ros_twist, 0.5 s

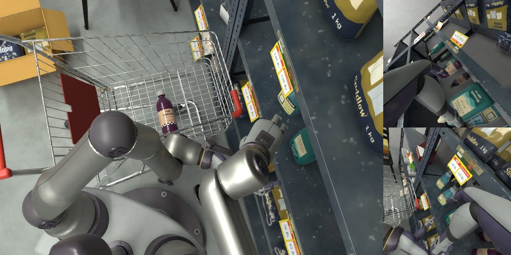R 366 -218 1127, 0 0 -100, 98 -20 0, 106, tips 16 -12 136, 28 115 137, 5 116 138, -18 116 134. L 374 -279 970, 70 -72 1, 72 70 2, 106, tips 16 12 136, 28 -115 137, 6 -116 138, -18 -116 133. Camera 106 -163 2052, 25 10 -96, 41 -91 1

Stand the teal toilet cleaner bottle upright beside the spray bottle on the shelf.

right_twist: {linear: {x: 0.000, y: 0.000, z: 0.000}, angular: {x: 0.00, y: 0.00, z: 0.00}}
right_gripper: {position: 0.106}
right_thumb: {thumb_x: 0.000, thumb_y: 0.000, thumb_z: 0.000}
right_index: {index_x: 0.000, index_y: 0.000, index_z: 0.000}
right_middle: {middle_x: 0.000, middle_y: 0.000, middle_z: 0.000}
right_ring: {ring_x: 0.000, ring_y: 0.000, ring_z: 0.000}
left_twist: {linear: {x: -0.002, y: 0.001, z: 0.000}, angular: {x: 0.00, y: 0.00, z: 0.00}}
left_gripper: {position: 0.106}
left_thumb: {thumb_x: 0.000, thumb_y: 0.000, thumb_z: 0.000}
left_index: {index_x: 0.000, index_y: 0.000, index_z: 0.000}
left_middle: {middle_x: 0.000, middle_y: 0.000, middle_z: 0.000}
left_ring: {ring_x: 0.000, ring_y: 0.000, ring_z: 0.000}
